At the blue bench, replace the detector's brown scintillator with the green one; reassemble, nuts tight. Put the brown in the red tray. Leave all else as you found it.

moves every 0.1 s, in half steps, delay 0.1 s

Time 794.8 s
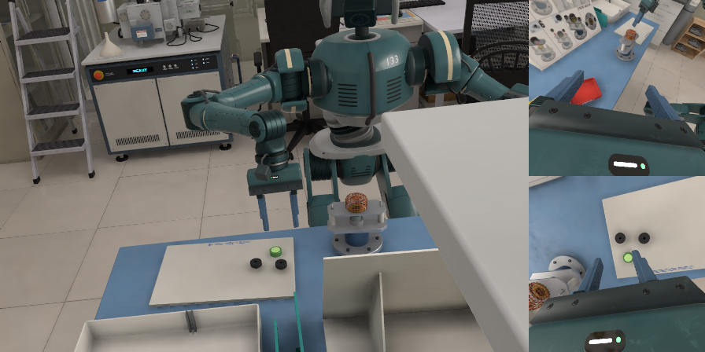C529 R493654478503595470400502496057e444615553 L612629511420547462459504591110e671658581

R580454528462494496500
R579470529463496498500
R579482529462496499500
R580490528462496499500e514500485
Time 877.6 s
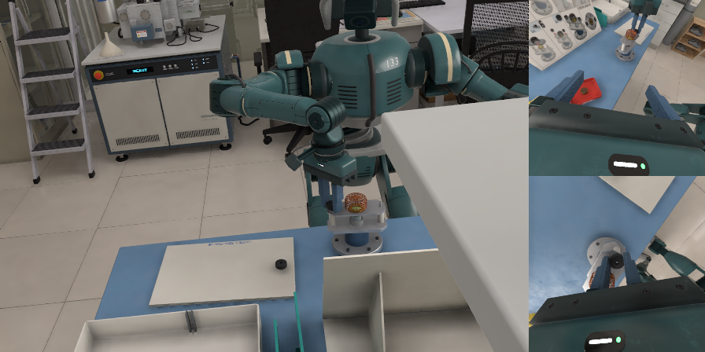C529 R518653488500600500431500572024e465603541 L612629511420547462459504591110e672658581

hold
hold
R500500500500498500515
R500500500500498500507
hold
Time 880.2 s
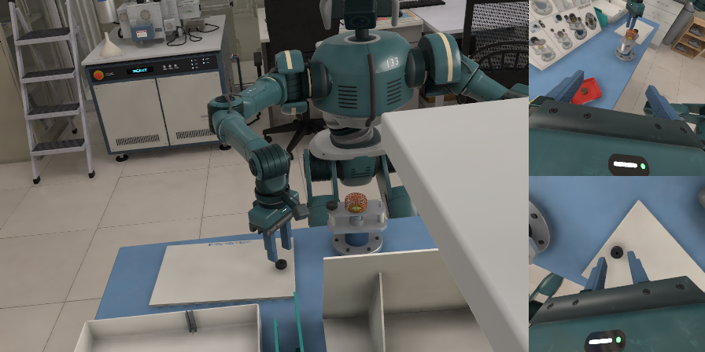C529 R489667469500600500437500422037e462615540 L612629511420547462459504591110e672658581

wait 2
R500524500500500500497
R498546501
R498548501e495514504
R500532500
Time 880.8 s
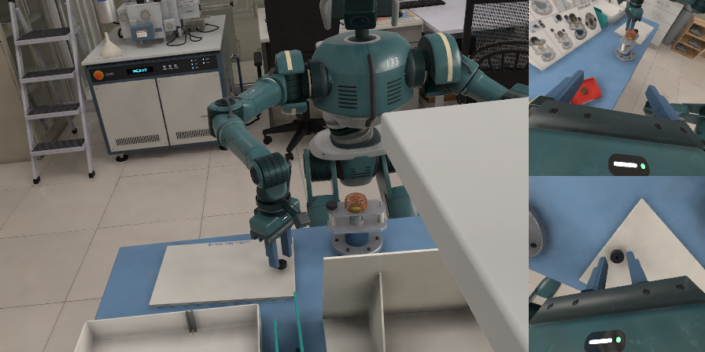C529 R488673470500600500437500422034e462617540 L612629511420547462459504591110e672658581

hold
R500506500
hold
R500500500500500500486
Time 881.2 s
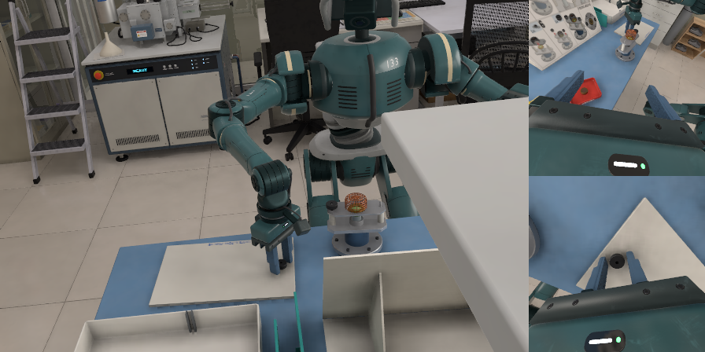C529 R489676470500600500437500422034e462618540 L612629511420547462459504591110e672658580

hold
R500500500
hold
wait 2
R511472504500486500500
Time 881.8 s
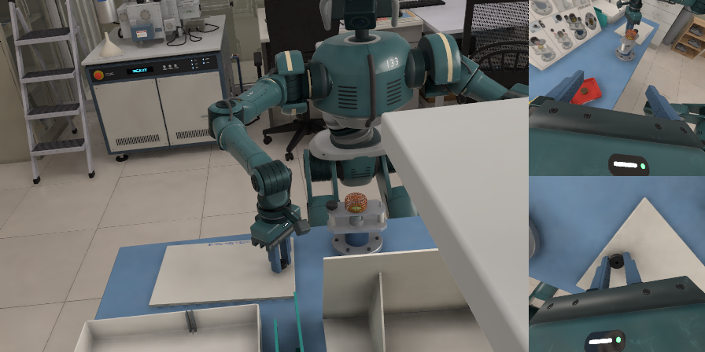C529 R489676470500600500437500422024e462618540 L612629511420547462459504591110e672658580

R524442509499466498500
R544422514499440498500
R560424520500418500500
R571424520500406500500
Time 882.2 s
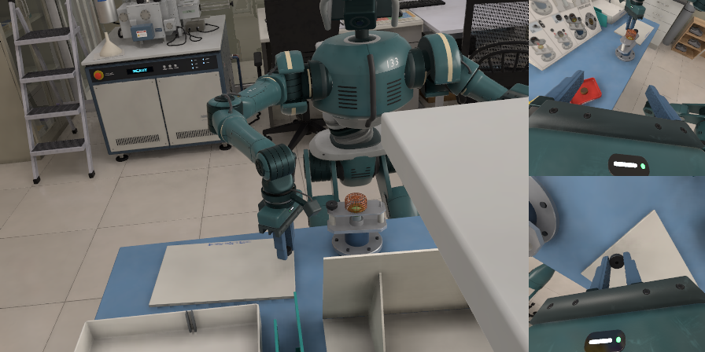C529 R493666471500600500457500410024e462614540 L612629511420547462459504591110e672658580

R569426522500404500500
R569430522500404500500
R569438522500404500500
R569452522499404498500
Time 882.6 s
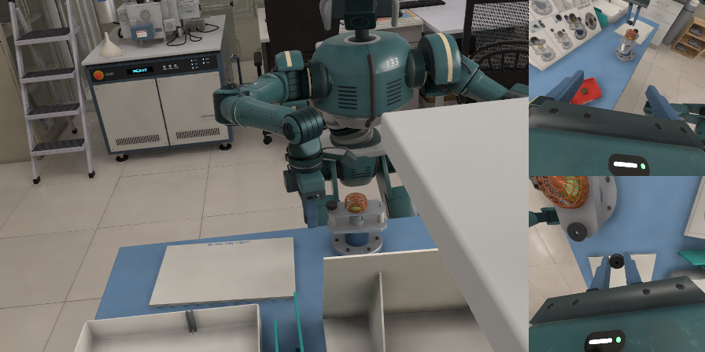C529 R508651476500600500524500403024e468607538 L612629511420547462459504591110e672658580

R569470522499404498500
R569484522500404500500
R569494522500404500500e535492491
R569498522500404500500e535494491
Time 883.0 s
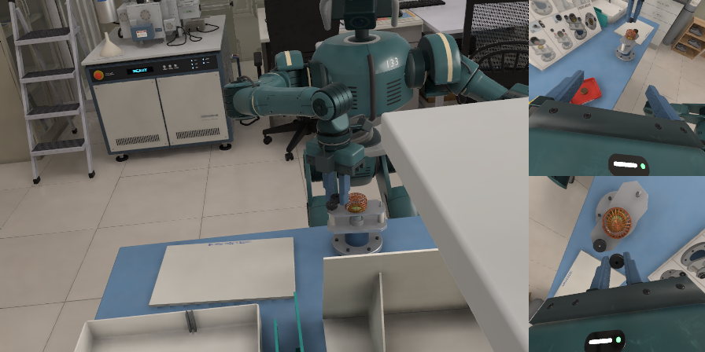C529 R523643480500600500581500442024e475604536 L612629511420547462459504591110e672658580

R568500523499406498500e536496490
R567502522499410498500
R558506518499418498500
R544514514500438500500
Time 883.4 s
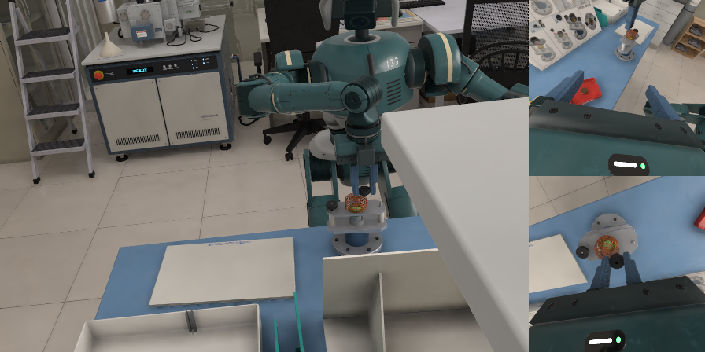C529 R537643485500600499600500506024e482604534 L612629511420547462459504591110e672658581

R529522509500460500500
R514518504500480500500
hold
hold
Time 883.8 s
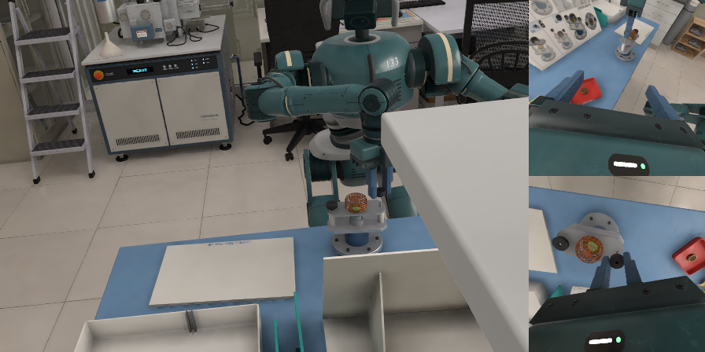C529 R544646487500600500592500538024e486606533 L612629511420547462459504591110e672658581

hold
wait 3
R503510500502494499500
R503518500502490499500
hold
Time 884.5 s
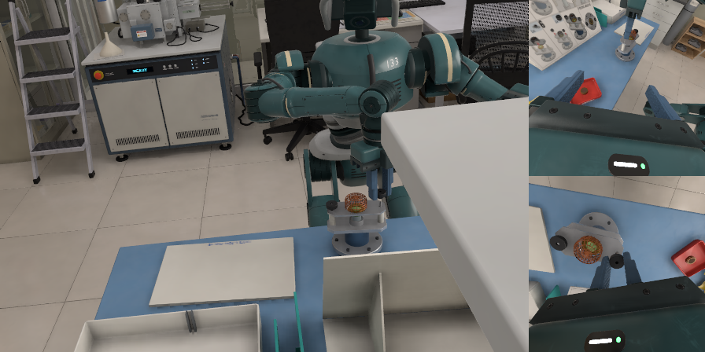C529 R544648487500600500591499541024e486606533 L612629511420547462459504591110e672658581

R500506500
hold
hold
hold
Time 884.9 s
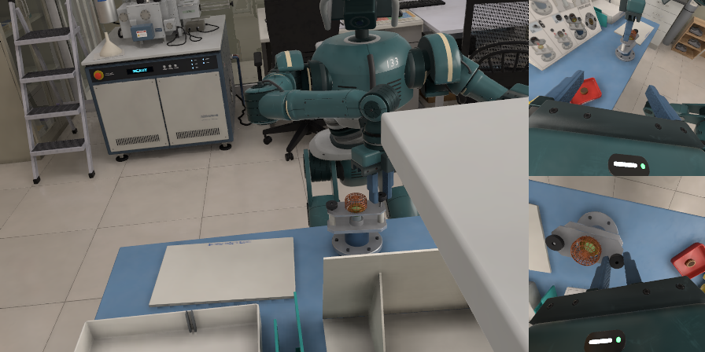C529 R544649487500600500591499542024e486607533 L612629511420547462459504591110e672658581

hold
R499502498
R499506498
R500508500
R500510500
R500510500
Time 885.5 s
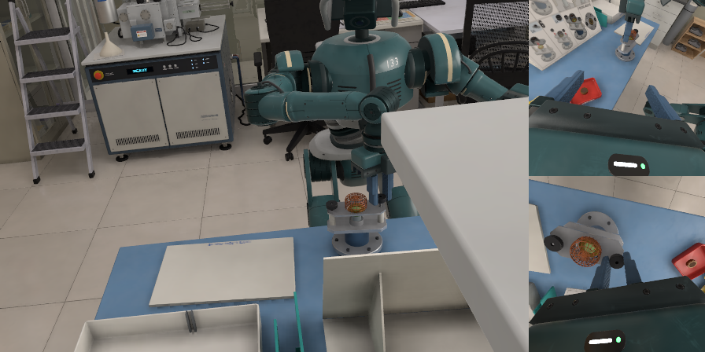C529 R544650487500600500591499542024e486608533 L612629511420547462459504591110e672658581

R500510500
R500508500
hold
hold
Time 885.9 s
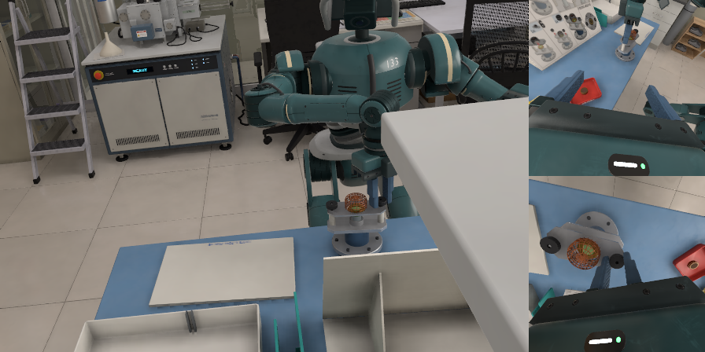C529 R544652487500600500591499542024e486608533 L612629511420547462459504591110e672658581

R499502498500516500500
R499502498501536502500
R499502498501570502500
R499502498501598502500
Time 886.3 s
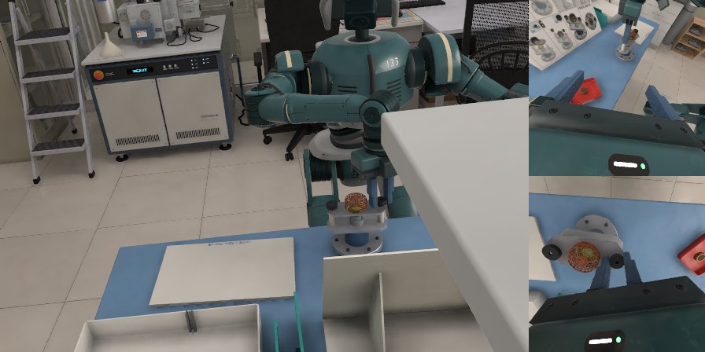C529 R544652487500600501597500526024e486608533 L612629511420547462459504591110e672658581

R499502498501614502500
R497502500501618502500
R497502500501618502500
R497502500503616503500
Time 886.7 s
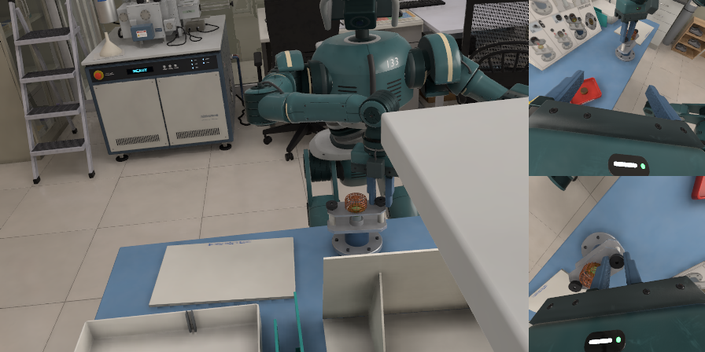C529 R545652487501600500585499448024e485608533 L612629511420547462459504591110e672658581

R497502500503618503500
R497502500503618503500
R497502500503618503500e500486503
R497502500503618503500
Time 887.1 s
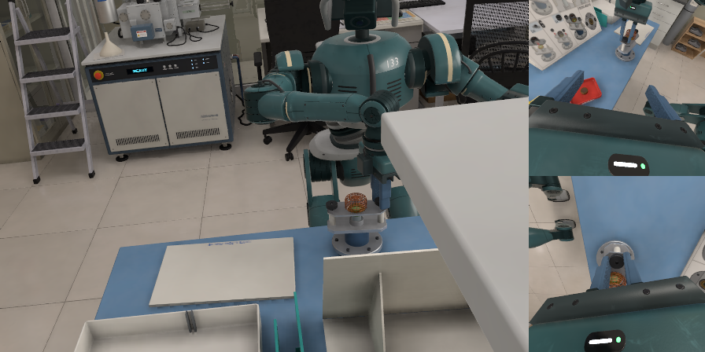C529 R545652487501600500517500401024e485607533 L612629511420547462459504591110e672658581

R498502501503618503500
R498502501503618503500
R498502501503616503500
R498502501503616503500
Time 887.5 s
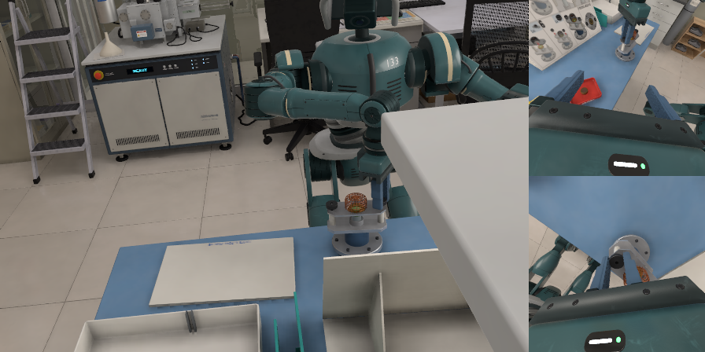C529 R544652486500600500437500422024e486604533 L612629511420547462459504591110e672658581

R498502501501618502500
R498504501501618502500
R498504501503618500500
R498504501504618502500
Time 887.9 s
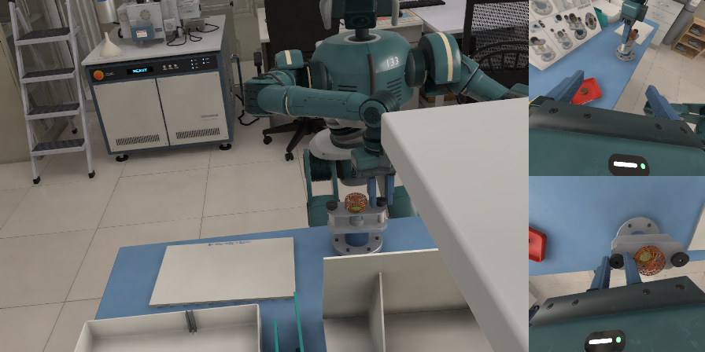C529 R544652486500600500400500496024e486603534 L612629511420547462459504591110e672658581

R498504501503616503500
R498504501503616503500e504484505
R498504501501616502500
R500504503503618503500
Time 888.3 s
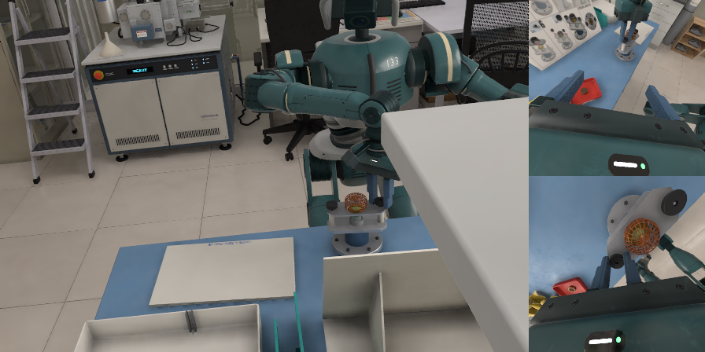C529 R544652486501600500431501572024e486601534 L612629511420547462459504591110e672658581

R500504503503618503500
R500504503504610502500
R500504503503570500500
hold
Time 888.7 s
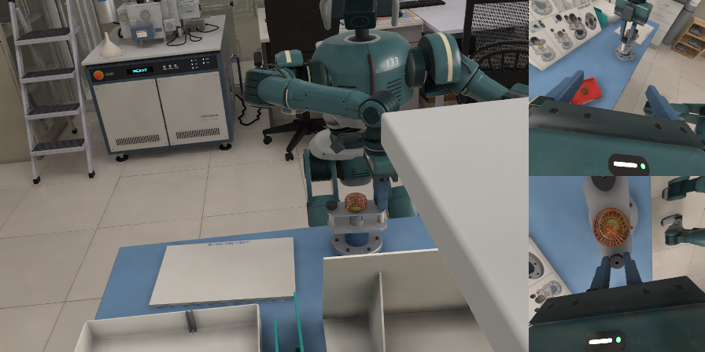C529 R544652486501600500503500600024e486598535 L612629511420547462459504591110e672658581

R498504501501504502500
hold
R500500500500500500500
hold
hold
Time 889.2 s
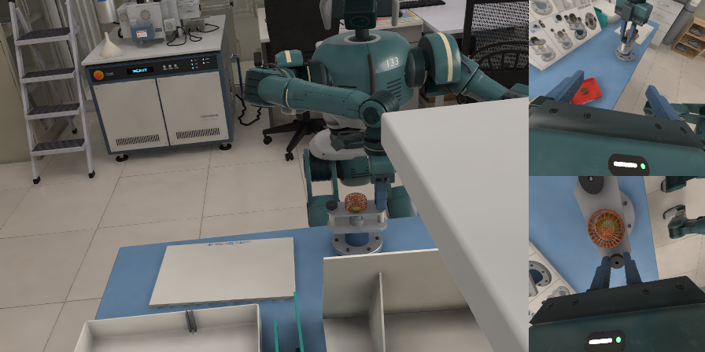C529 R544652486501600500509500600024e486598535 L612629511420547462459504591110e672658581

hold
R500502500500486500515
R498502501500468500506
R498502501500434500500
R501500502500400500500
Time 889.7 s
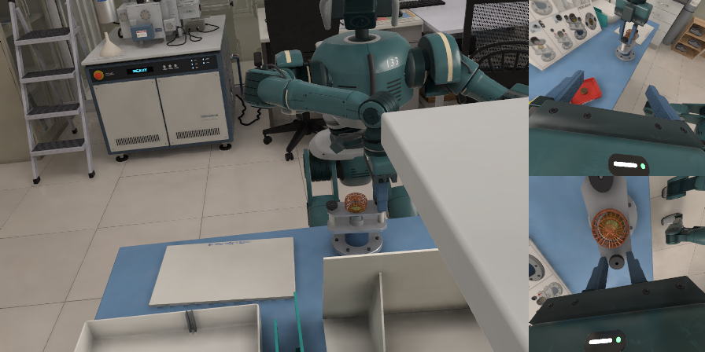C529 R544653487500600500493500600030e486598535 L612629511420547462459504591110e672658581

R502500499499382498500
R500502500499378498500
R500500500499378498500
R500500500499378498500
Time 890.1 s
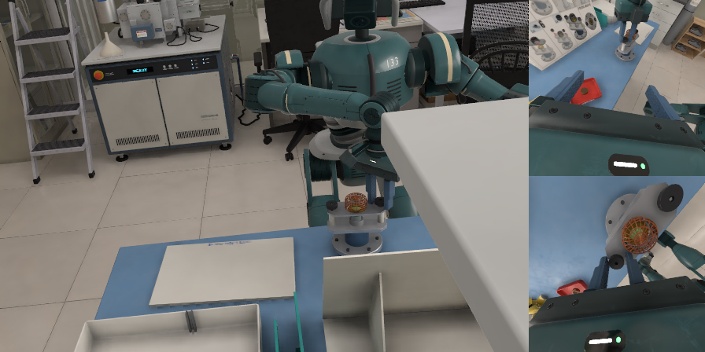C529 R544653487500600500421500561030e486601534 L612629511420547462459504591110e672658581

R500500500499378498500
R500500500499378498500
R500500500499380498500
R500500500499378498500
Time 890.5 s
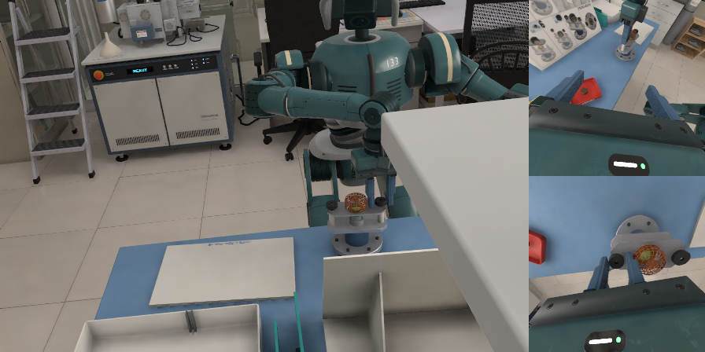C529 R544653487500600500403500477030e486603534 L612629511420547462459504591110e672658581

R499500498499378498500e498500501
R500500500499378498500
R500500500499378498500
R500500500499378498500
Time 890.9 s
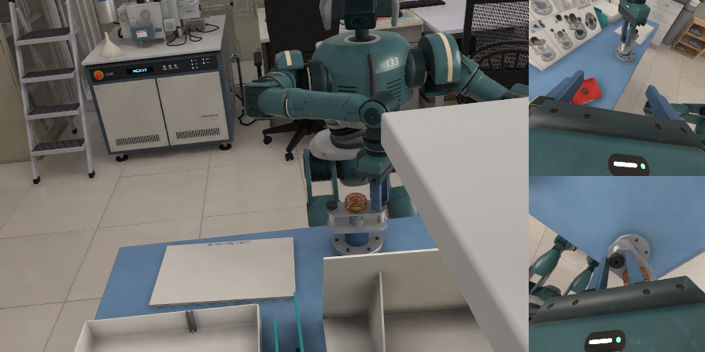C529 R544653487500600500455500410030e486604534 L612629511420547462459504591110e672658581

R500500500499380498500
R500500500499380498500
R500500500499378498500
R500500500499378498500
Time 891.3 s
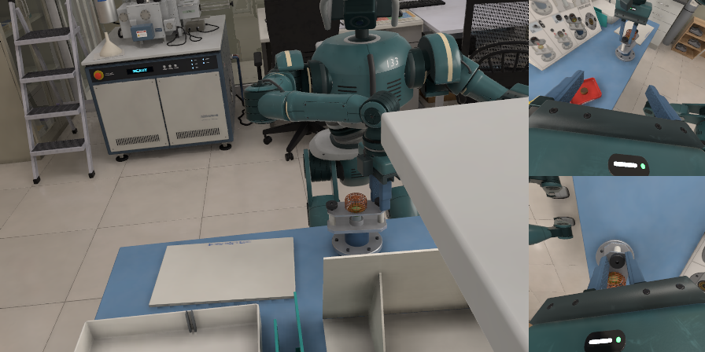C529 R544653487500600500540500408030e485606533 L612629511420547462459504591110e672658581

R500500500499378498500
R500502500499378498500
R500500500499378498500
R500500500500388500491
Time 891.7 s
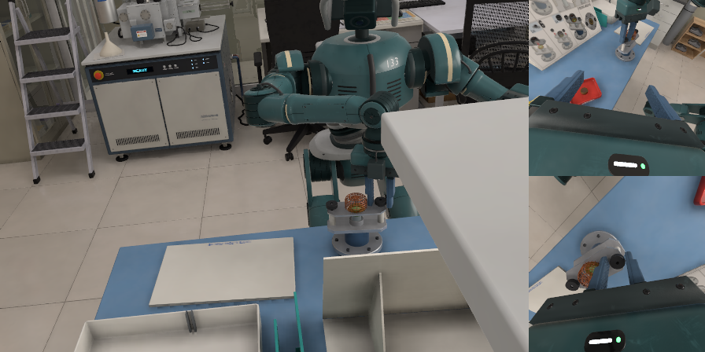C529 R544653487501600500596499473030e485608533 L612629511420547462459504591110e672658581

R500500500500436500500
R500500500500494500500
R497500500500554500500
R497500500501598502500e497488503
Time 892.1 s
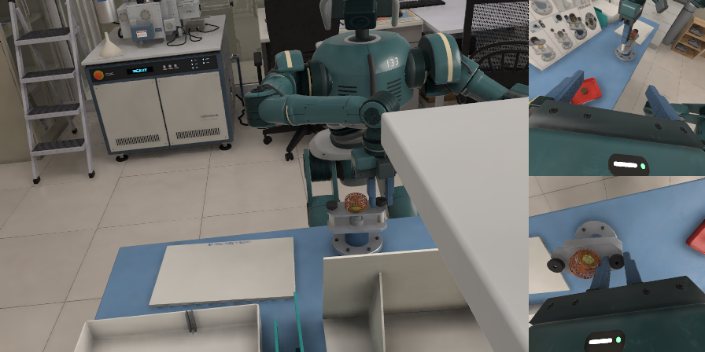C529 R544653487500600500600500505024e486609533 L612629511420547462459504591110e672658581

R497500500501620502496
R497502500503626503500
R497502500503626503500
R497502500503624503500
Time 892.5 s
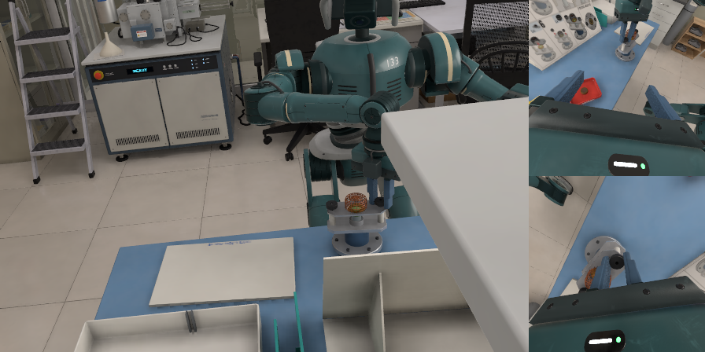C529 R544653487501600500570500429024e485607533 L612629511420547462459504591110e672658581

R498500501501624502500
R498500501501624502500
R498500501503624503500
R498502501503624503500
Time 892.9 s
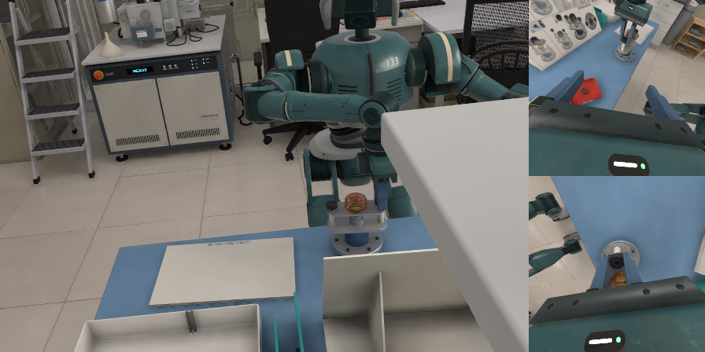C529 R544653487501600500489500401024e485606533 L612629511420547462459504591110e672658581

R498502501503624503500
R498502501501624502500e500488503
R498502501503622500500
R498502501503622500500
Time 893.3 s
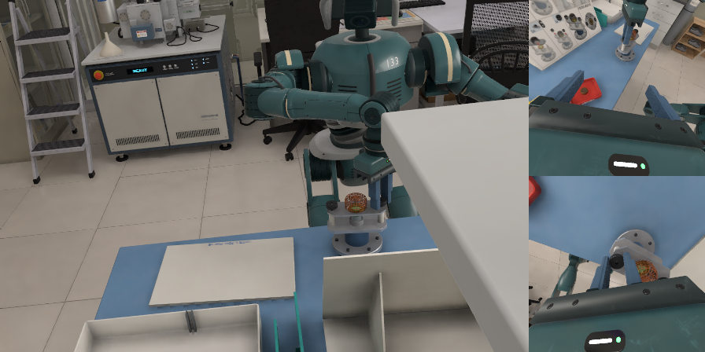C529 R544653486500600499415500447024e485605533 L612629511420547462459504591110e672658581

R498502501504622502500
R498502501503624503500
R498502501503624503500
R498502501501622502500
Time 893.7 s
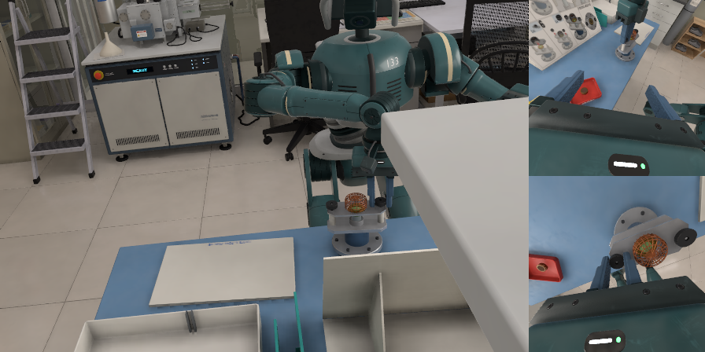C529 R544653487501600500405501532024e486603534 L612629511420547462459504591110e672658581

R498502501503622503500e504482505
R498502501503622503500
R498502501503624503500
R498502501503614503500
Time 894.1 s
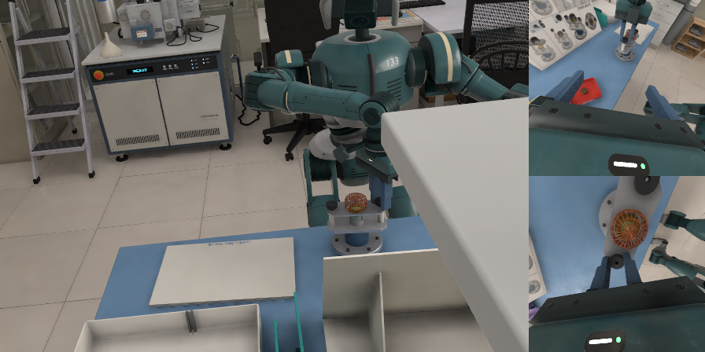C529 R544653486501600500465501594024e486600535 L612629511420547462459504591110e672658581

R498502501503574500500
hold
R498502501501504502500
R498502501501500502500
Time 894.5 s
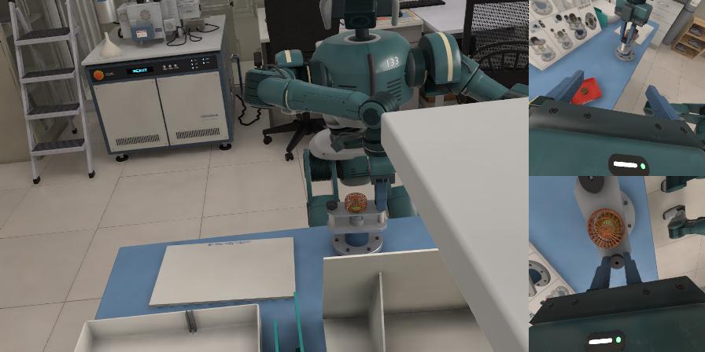C529 R544653486501600500508500600024e486598535 L612629511420547462459504591110e672658581

hold
R498502501501496502514
R498502501500486500506
R498502501500470500500
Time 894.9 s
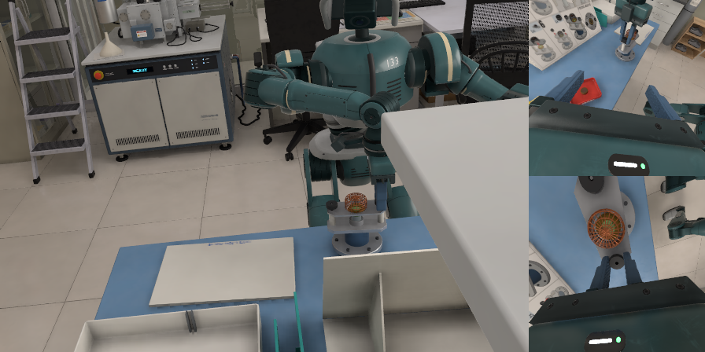C529 R544653487500600500507500600029e486598535 L612629511420547462459504591110e672658581

R500498500500434500500
R502498499500400500500
R503500500499382498500
R500500500499380498500
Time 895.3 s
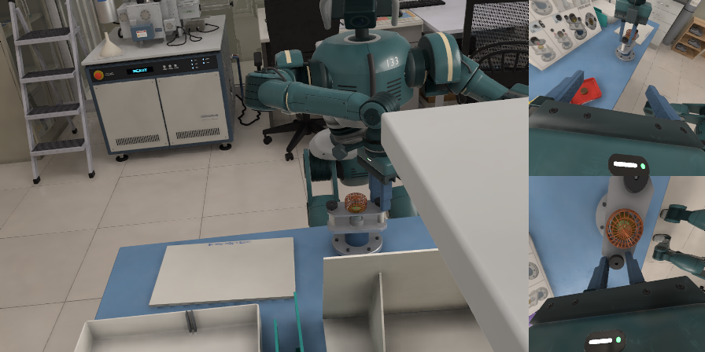C529 R544653487500600500454500589030e486600535 L612629511420547462459504591110e672658581

R500500500499378498500
R500500500499378498500
R500500500499378498500
R499498498499378498500
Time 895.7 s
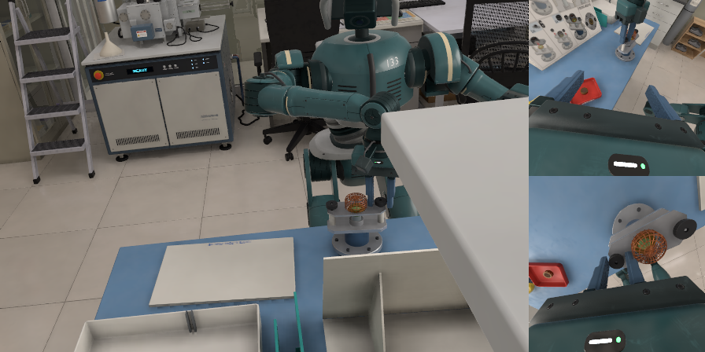C529 R544653487500600500402500521030e486603534 L612629511420547462459504591110e672658581

R500500500499378498500
R500500500499378498500
R500500500499378498500e500502500
R500500500499378498500
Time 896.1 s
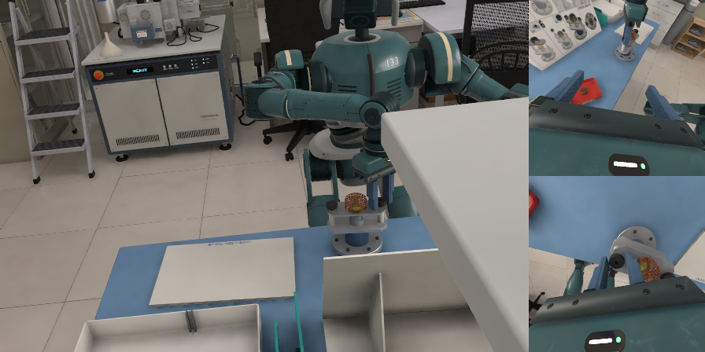C529 R544653487500600500421500438030e486605533 L612629511420547462459504591110e672658581

R500498500499378498500
R500500500499380498500
R500500500499380498500
R500500500499378498500
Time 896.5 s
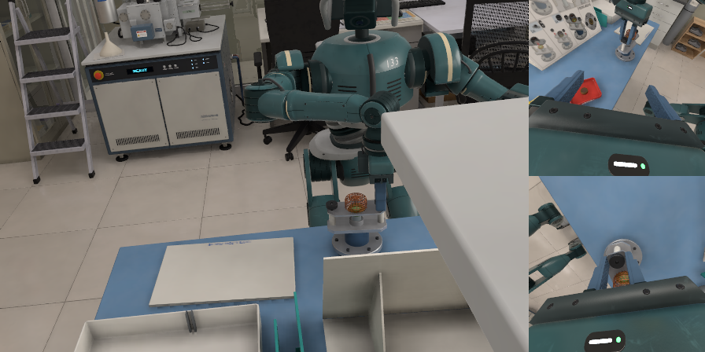C529 R544653487500600500497500400030e485606533 L612629511420547462459504591110e672658581

R500498500499378498500
R500500500499378498500
R500500500499378498500
R500500500499378498500
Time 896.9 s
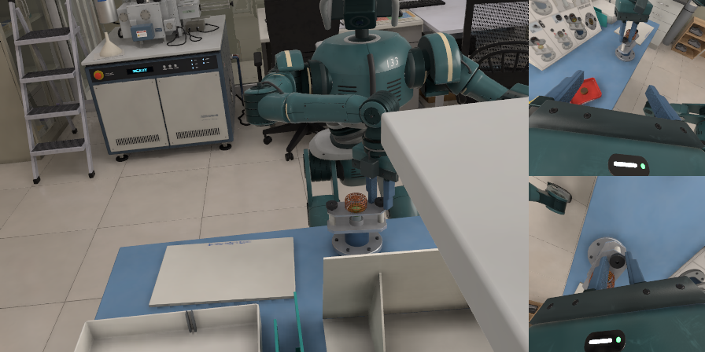C529 R544653487500600500576500435030e485608533 L612629511420547462459504591110e672658581

R500500500499378498500
R500500500500388500491
R500500500500434500500
R498500501500494500500e498492501
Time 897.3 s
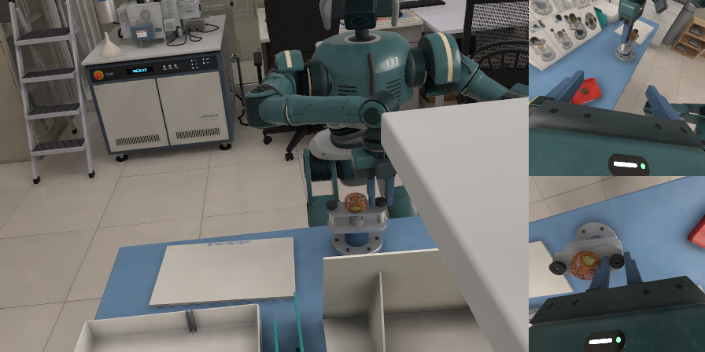C529 R544653487500600501599500510024e486609533 L612629511420547462459504591110e672658581

R497500500500556500500
R497500500501600502496
R497500500501620502500
R497500500503624503500
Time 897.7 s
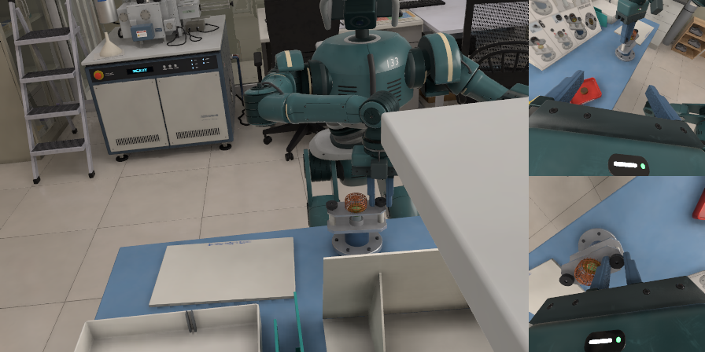C529 R544653487501600500594499466024e485608533 L612629511420547462459504591110e672658581

R497500500503624503500
R497500500503624503500
R497500500501626502500
R498500501503626503500
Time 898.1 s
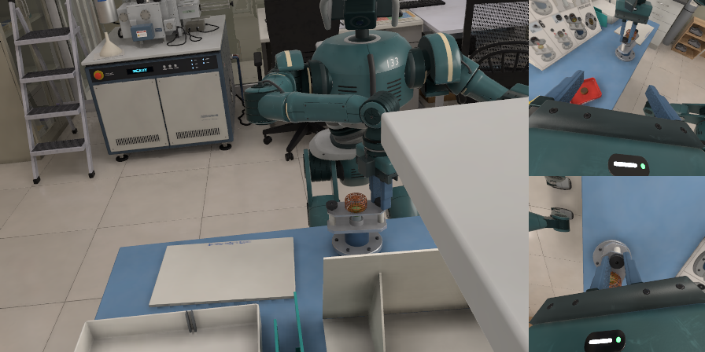C529 R544653487501600500533500406024e485607533 L612629511420547462459504591110e672658581

R498500501503626503500
R498500501503624503500
R498500501501624502500
R498500501503622503500e501484504
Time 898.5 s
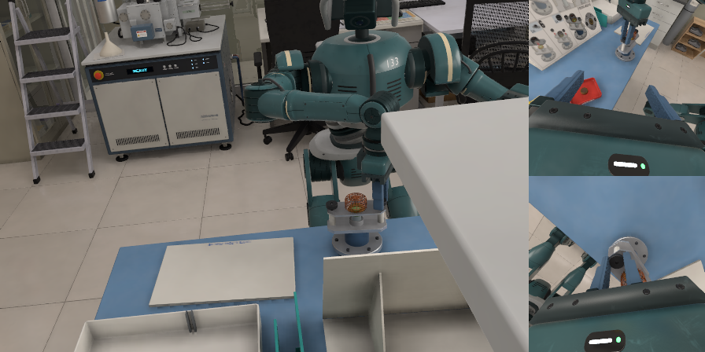C529 R544653487501600500447500415024e485606533 L612629511420547462459504591110e672658581

R498500501503622503500
R498500501501624502500
R498500501501624502500
R498500501501622502500
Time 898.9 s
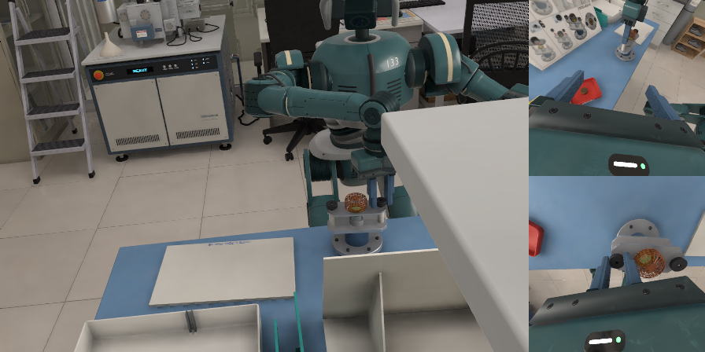C529 R544653487500600500401500488024e486603534 L612629511420547462459504591110e672658581

R498500501504622502500
R498500501504622502500
R498500501503624503500
R498500501503624503500
